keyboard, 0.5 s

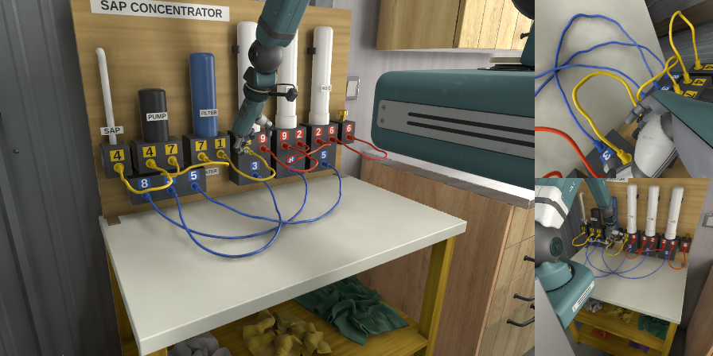R -25 209 907, 29 73 62, -78 55 -29, 39, tips 14 10 115, 15 85 116, 7 44 74. Camera 404, 0 32 95, 100 -1 0

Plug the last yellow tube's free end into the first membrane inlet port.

> d29 r10 s39 i1 e17 j11
